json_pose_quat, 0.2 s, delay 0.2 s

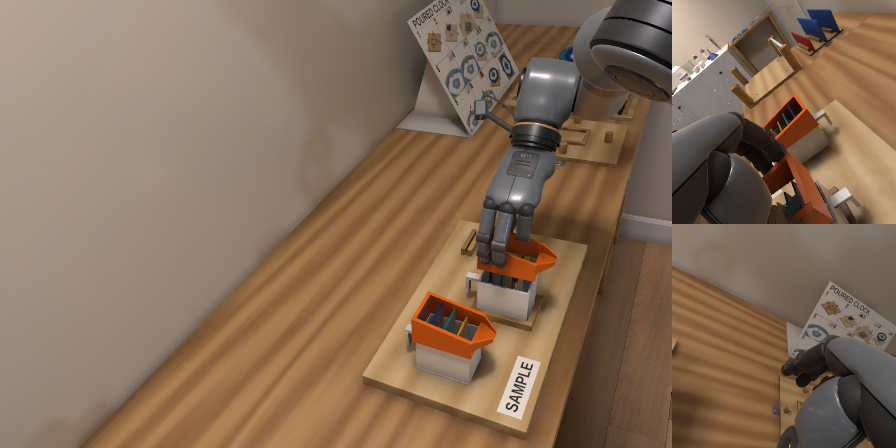R 531 -87 1090, 0 0 -100, 100 0 0, 96, tips 17 -13 122, 29 106 124, 6 107 125, -18 107 121. L 518 255 931, -1 8 -100, 40 -92 -7, 52, tips 17 -13 124, 27 -81 125, 6 -81 124, -14 -43 56. Camera 102 802 1436, 69 -46 -56, -61 -79 -11
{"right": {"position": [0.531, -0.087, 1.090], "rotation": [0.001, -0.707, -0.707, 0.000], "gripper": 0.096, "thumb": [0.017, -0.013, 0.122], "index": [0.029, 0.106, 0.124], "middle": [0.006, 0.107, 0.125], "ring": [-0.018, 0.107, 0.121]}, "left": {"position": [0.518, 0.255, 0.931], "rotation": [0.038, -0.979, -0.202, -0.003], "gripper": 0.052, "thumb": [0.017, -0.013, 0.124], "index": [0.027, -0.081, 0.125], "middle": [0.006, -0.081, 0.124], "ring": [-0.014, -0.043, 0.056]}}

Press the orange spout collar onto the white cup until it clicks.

{"right": {"position": [0.531, -0.086, 1.090]}, "left": {"position": [0.516, 0.259, 0.926], "rotation": [0.037, -0.979, -0.202, -0.003], "gripper": 0.037, "thumb": [0.022, -0.058, 0.109], "index": [0.025, -0.056, 0.120], "middle": [0.006, -0.058, 0.117], "ring": [-0.013, -0.043, 0.056]}}
